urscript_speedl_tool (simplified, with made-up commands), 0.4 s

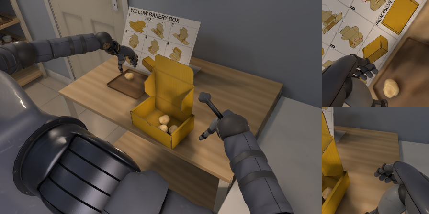R 136 590 555, -39 85 36, 69 2 72, 84, tips 14 -2 124, 21 96 125, 4 96 125, -12 97 122, -27 97 106. L -191 648 1037, -12 97 20, -78 3 -63, 57, tips 15 -11 124, 21 -83 125, 4 -83 125, -12 -84 122, -27 -86 110. Base. Camera 1500, -3 66 75, 100 5 0

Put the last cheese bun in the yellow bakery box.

right: speedl(in_tool([0.000, 0.000, 0.000, 0.00, 0.00, 0.00]), a=5)
right: rq_move(33)
right: set_thumb([0.000, 0.000, 0.000])
right: set_index([0.000, 0.000, 0.000])
right: set_middle([0.000, 0.000, 0.000])
right: set_ring([0.000, 0.000, 0.000])
right: set_little([0.000, 0.000, 0.000])
left: speedl(in_tool([0.014, 0.002, 0.050, 0.00, 0.00, 0.00]), a=5)
left: rq_move(103)
left: set_thumb([0.000, 0.000, 0.000])
left: set_index([0.000, 0.000, 0.000])
left: set_middle([0.000, 0.000, 0.000])
left: set_ring([0.000, 0.000, 0.000])
left: set_little([0.000, 0.000, 0.000])
set_base([0.000, 0.000, 0.000])
